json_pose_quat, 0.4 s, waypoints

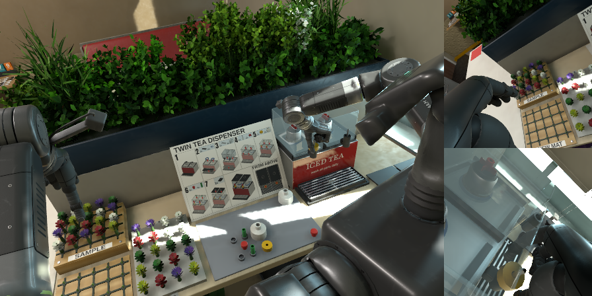R 502 -298 1014, 0 -3 -100, -11 -99 3, 15, tips -2 26 124, 33 67 125, 6 45 70, -10 42 62, -22 41 56. L 377 464 1313, 0 0 -100, -100 0 0, 96, tips 15 12 123, 21 -106 124, 4 -106 125, -13 -107 122, -28 -104 102. Base. Camera -143 393 1670, 74 -36 -56, -51 -85 -13
{"right": {"position": [0.502, -0.298, 1.014], "rotation": [0.015, 0.998, -0.053, 0.000], "gripper": 0.015, "thumb": [-0.002, 0.026, 0.124], "index": [0.033, 0.067, 0.125], "middle": [0.006, 0.045, 0.070], "ring": [-0.010, 0.042, 0.062], "little": [-0.022, 0.041, 0.056]}, "left": {"position": [0.377, 0.464, 1.313], "rotation": [0.001, 0.707, -0.707, 0.000], "gripper": 0.096, "thumb": [0.015, 0.012, 0.123], "index": [0.021, -0.106, 0.124], "middle": [0.004, -0.106, 0.125], "ring": [-0.013, -0.107, 0.122], "little": [-0.028, -0.104, 0.102]}, "base": [0.000, 0.000, 0.000]}

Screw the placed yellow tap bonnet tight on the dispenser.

{"right": {"position": [0.503, -0.298, 1.014], "rotation": [0.013, 0.999, -0.045, 0.000], "gripper": 0.000, "thumb": [0.014, 0.042, 0.123], "index": [0.025, 0.048, 0.121], "middle": [0.006, 0.045, 0.069], "ring": [-0.010, 0.042, 0.061], "little": [-0.021, 0.041, 0.056]}}
